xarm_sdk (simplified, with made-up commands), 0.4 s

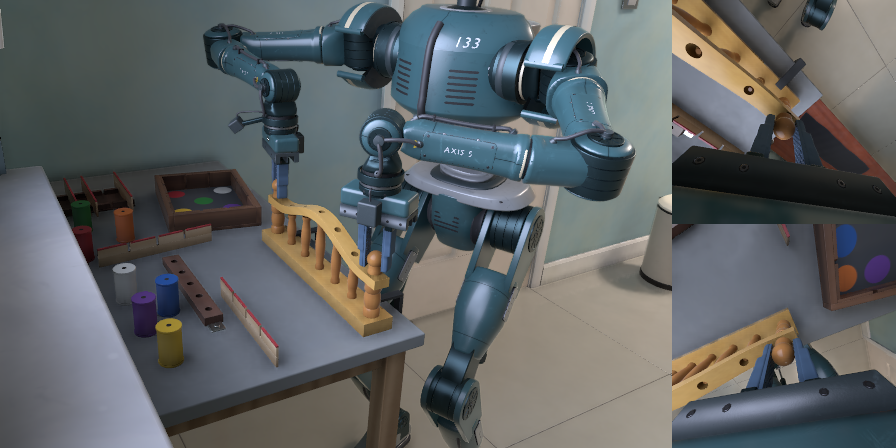R 331 -208 118, 0 0 -100, -53 -85 0, 26. L 460 124 124, -2 0 -100, -19 98 1, 26. Base. Camera 1214 629 586, -72 -56 -41, -63 77 5
right.set_servo_cartesian([330.9, -208.0, 117.9, -179.8, 0.2, -31.8])
right.set_gripper_position(202)
left.set_servo_cartesian([460.0, 123.9, 124.0, 179.5, -1.1, -168.9])
left.set_gripper_position(202)
base.move(0.0, 0.0, 0.0)

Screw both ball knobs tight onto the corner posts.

right.set_servo_cartesian([329.9, -210.1, 116.8, -180.0, 0.5, -83.2])
right.set_gripper_position(180)
left.set_servo_cartesian([457.7, 124.1, 122.9, 180.9, -0.6, -219.8])
left.set_gripper_position(180)
base.move(-0.2, 0.0, 0.0)
